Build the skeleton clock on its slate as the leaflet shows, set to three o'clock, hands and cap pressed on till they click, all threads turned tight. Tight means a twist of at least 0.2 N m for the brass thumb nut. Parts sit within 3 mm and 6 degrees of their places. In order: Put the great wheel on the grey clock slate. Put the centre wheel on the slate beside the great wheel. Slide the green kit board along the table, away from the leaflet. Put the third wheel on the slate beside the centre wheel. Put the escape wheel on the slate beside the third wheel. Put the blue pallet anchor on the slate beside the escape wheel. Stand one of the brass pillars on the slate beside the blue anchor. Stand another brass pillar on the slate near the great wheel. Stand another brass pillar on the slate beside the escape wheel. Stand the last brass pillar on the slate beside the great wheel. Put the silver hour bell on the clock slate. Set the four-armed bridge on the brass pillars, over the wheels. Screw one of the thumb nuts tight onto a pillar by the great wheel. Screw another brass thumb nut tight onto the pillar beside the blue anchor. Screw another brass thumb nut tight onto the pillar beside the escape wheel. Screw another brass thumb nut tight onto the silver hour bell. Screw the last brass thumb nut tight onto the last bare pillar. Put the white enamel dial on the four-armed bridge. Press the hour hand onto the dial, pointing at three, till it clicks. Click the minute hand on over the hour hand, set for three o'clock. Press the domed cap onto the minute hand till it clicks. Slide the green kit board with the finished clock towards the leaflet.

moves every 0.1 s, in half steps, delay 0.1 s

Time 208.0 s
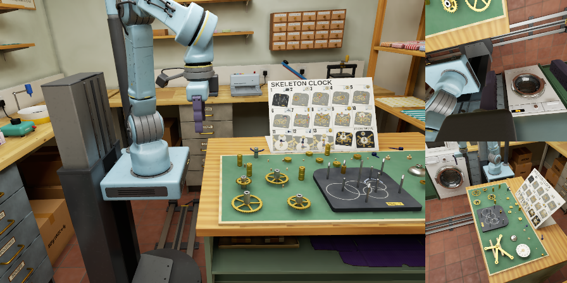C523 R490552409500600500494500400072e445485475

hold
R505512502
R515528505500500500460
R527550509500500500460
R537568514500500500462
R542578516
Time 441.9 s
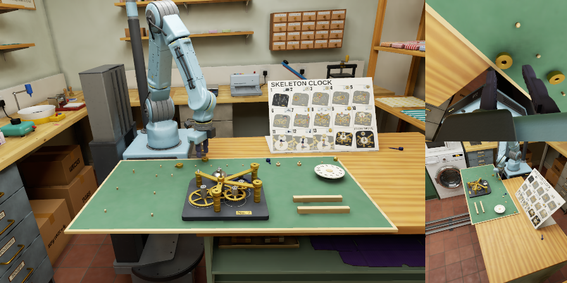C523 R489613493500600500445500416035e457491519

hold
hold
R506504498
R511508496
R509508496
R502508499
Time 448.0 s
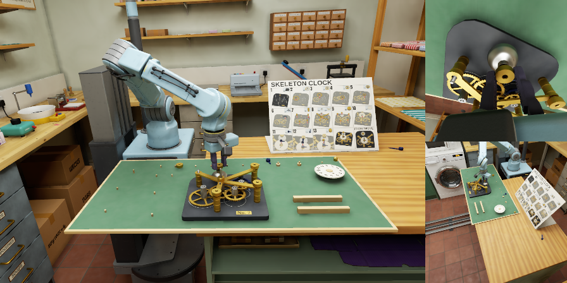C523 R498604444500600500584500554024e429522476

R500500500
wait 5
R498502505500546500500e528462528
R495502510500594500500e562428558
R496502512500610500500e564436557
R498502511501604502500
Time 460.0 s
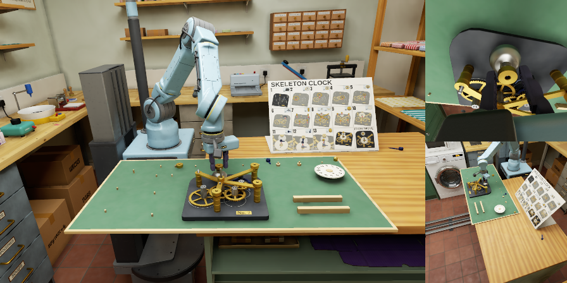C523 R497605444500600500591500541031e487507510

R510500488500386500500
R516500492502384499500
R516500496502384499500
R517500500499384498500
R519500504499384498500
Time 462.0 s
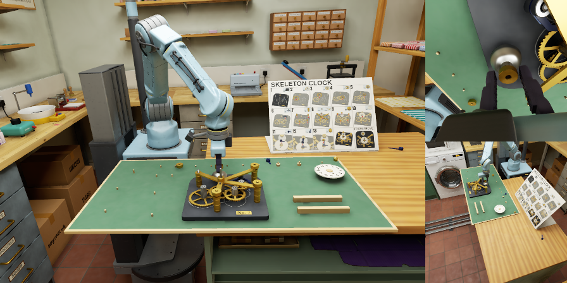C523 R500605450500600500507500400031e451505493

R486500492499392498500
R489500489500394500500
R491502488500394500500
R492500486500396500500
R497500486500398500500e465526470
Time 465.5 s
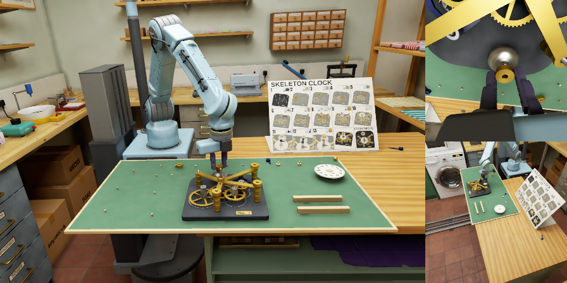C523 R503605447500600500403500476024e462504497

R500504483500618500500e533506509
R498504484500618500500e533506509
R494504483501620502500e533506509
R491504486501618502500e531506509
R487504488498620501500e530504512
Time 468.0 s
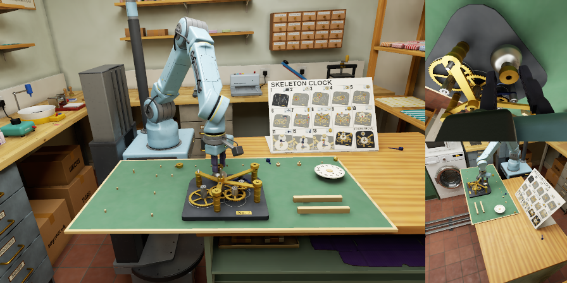C523 R499605442500600500548500588031e482506506

R516498498501382497500e469498480
R518500502499384498500e472498483
R515500505500384500500e473498485
R514500508500384500500e473498485
R513500512502384499500e472498487
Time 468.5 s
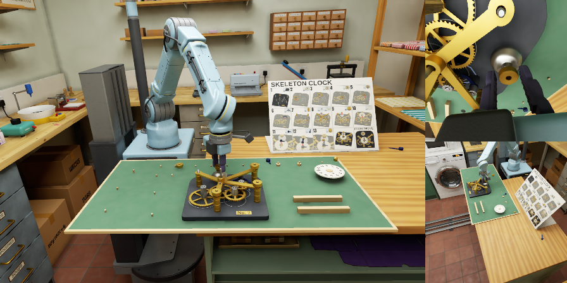C523 R503605442500600500442500581031e473505501

R508500516500384500500e472498489
R506502517500382500500e470496490
R502500516500382500500
R497500516500384500500
R496500517502382499500
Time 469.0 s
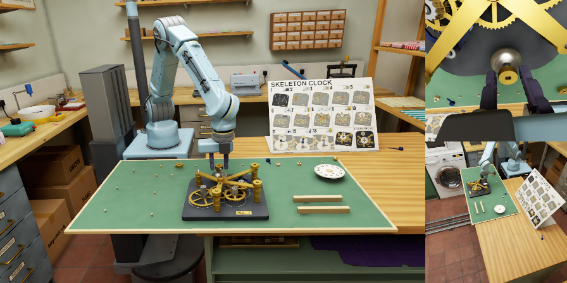C523 R504605446500600500401500485031e465504498

R492498514502382499500
R487500511499380498500
R486500509499384498500e456502487
R486500508500386500500e458504484
R484500502500390500500
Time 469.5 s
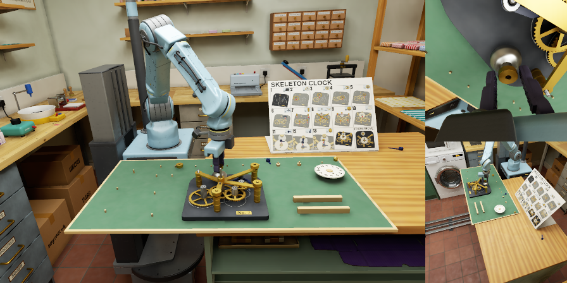C523 R501605449500600500470500405031e455504495

R485500499500392500500
R486500497502394499500
R489500493502396499500
R488500490499394498500
R489500489499394498500e461518476
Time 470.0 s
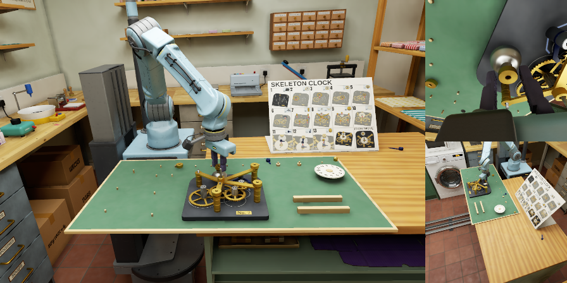C523 R498605449500600500565500424031e446506490

R493500488500396500500
R496500484500398500500
R501500487502398499500e456540463
R504500488502396499500e436564445
R505500485499396498500e434580439
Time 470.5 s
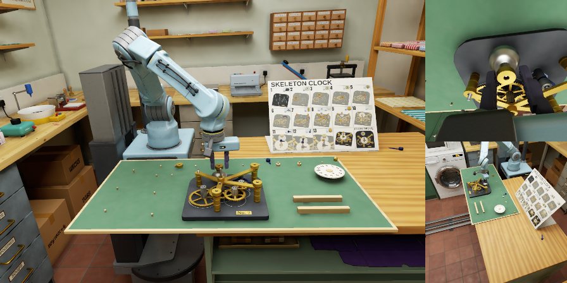C523 R497605445500600500599500513031e436513483

R508500488499410498489e450574448
R506500493500444500500e476544471
R504500499500476500500
hold
R500500500500500500491
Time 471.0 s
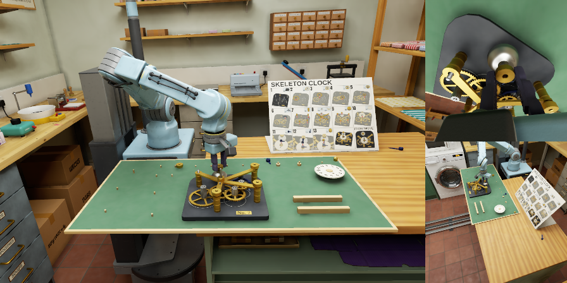C523 R498605443500600500577500564025e426527472

hold
hold
hold
hold
R496502506500544500500e523460526
R493502509501590502500e551424551
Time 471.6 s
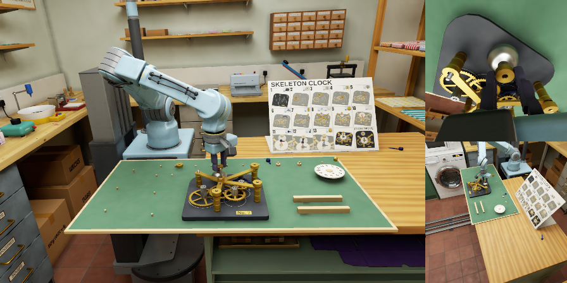C523 R498605443500600500579500561024e426527472

R494502513501604502500e568420560
R496502512501602502500e557442549
R499502513501604502500
R501502515501606502500
R503502514501604502500
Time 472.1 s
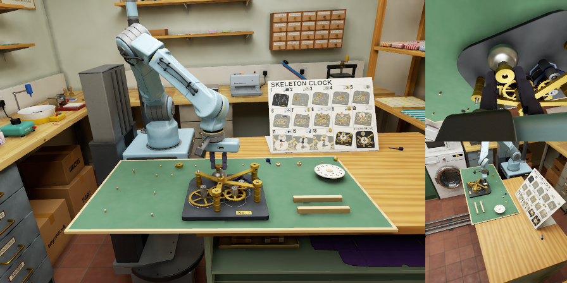C523 R497605446501600500595499469024e439511484

R507502512501606502500
R509502512501608502500e532486518
R511502511503608501500
R514502508503606501500
R515502505503608501500
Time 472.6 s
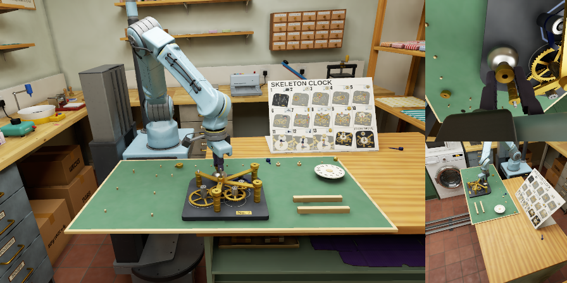C523 R499605448501600499525499403024e447506490

R515502501503608501500
R515502499503610501500
R515502494501612502500e534500511
R514504492500614500500
R511504489500616500500
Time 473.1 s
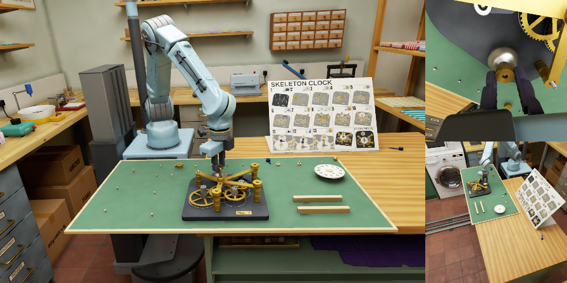C523 R502605448500600500429500429024e457504495

R510504486500616500500
R505504485500616500500
R503504484500616500500e531504508
R498504484500616500500e528504506
R496504484501616502500e531504508
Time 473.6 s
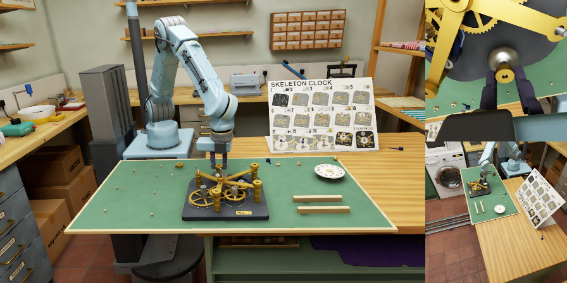C523 R503605445500600500405500531024e466504498

R492504486499616503500e530506510
R489504487499616503500
R487504488498616501500
R485504493498616501500
R483504496498616501500
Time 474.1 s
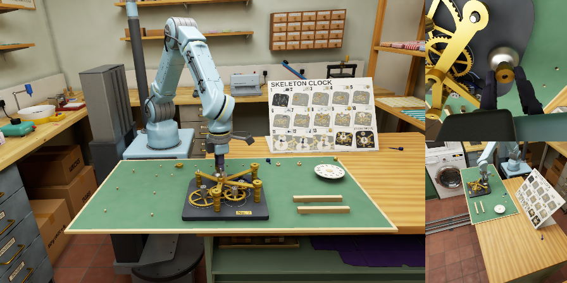C523 R501605443500600500484500599024e474505502

R487504499500584500500
R504500499500476500500
hold
hold
hold
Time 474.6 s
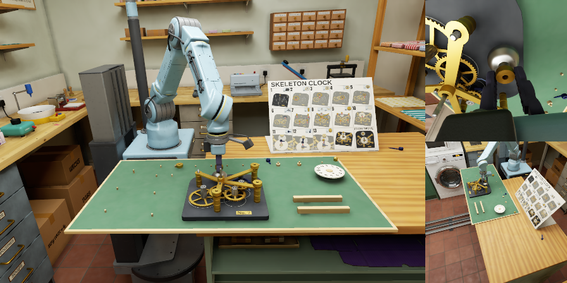C523 R501605443500600500505500600024e477505504

hold
R497500499500514500500
R495502498500528500500
R495502498500524500500
hold
hold
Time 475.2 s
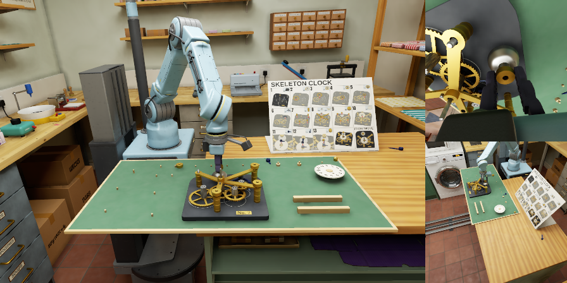C523 R500605443500600500517499599025e477506504

R499502496500510500500
R499502496500516500500
R499502496498512501500
hold
hold
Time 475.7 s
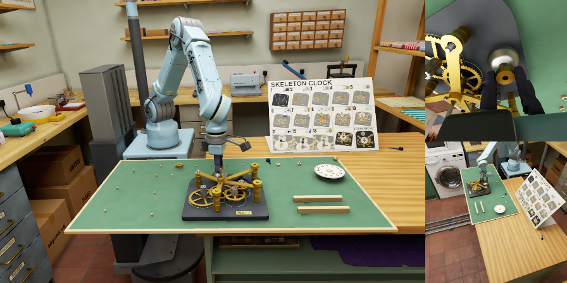C523 R500605443500600501524499597024e478506504

R499502496500518500500
R497502497500532500500
R497502497498524501500
hold
hold
